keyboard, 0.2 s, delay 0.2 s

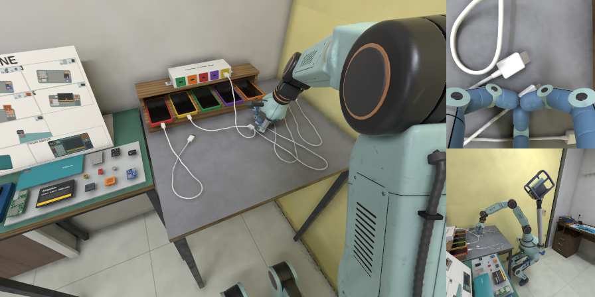R 137 464 558, -25 93 28, 32 -19 93, 4, tips 0 -11 132, 7 4 130, -9 6 132. Base. Head -22 47. Camera 466, 0 73 68, 100 0 0

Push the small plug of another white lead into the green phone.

> r10 x4 index -1 0 -1 middle -1 0 1
